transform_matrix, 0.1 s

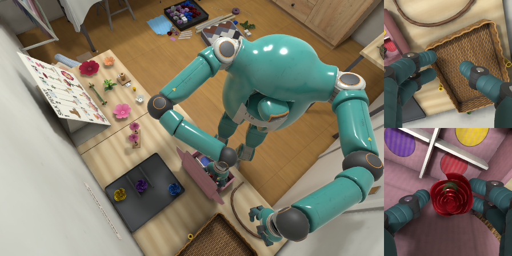R 432 -116 96, 15 -7 -99, 9 99 -6, 43, tips 0 -30 145, 12 30 146, -12 30 146. L 569 64 278, -1 0 -100, 83 55 -1, 26, tips 0 22 146, 12 -21 147, -12 -21 147. Base. Camera 674 -187 1050, -43 -8 -90, -32 94 7
right matrix: -0.984 0.088 0.154 0.432 0.078 0.995 -0.069 -0.116 -0.159 -0.056 -0.986 0.096; gripper: 0.043; thumb: 0.000 -0.030 0.145; index: 0.012 0.030 0.146; middle: -0.012 0.030 0.146
left matrix: -0.553 0.833 -0.009 0.569 0.833 0.553 0.000 0.064 0.005 -0.007 -1.000 0.278; gripper: 0.026; thumb: 0.000 0.022 0.146; index: 0.012 -0.021 0.147; middle: -0.012 -0.021 0.147
base: 0.000 0.000 0.000

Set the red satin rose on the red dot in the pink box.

right matrix: -0.985 0.079 0.154 0.438 0.068 0.995 -0.076 -0.120 -0.159 -0.064 -0.985 0.077; gripper: 0.040; thumb: 0.000 -0.029 0.145; index: 0.012 0.029 0.146; middle: -0.012 0.029 0.146
left matrix: -0.553 0.833 -0.009 0.569 0.833 0.553 0.000 0.064 0.006 -0.008 -1.000 0.278; thumb: 0.000 0.021 0.146; index: 0.012 -0.020 0.147; middle: -0.012 -0.020 0.147
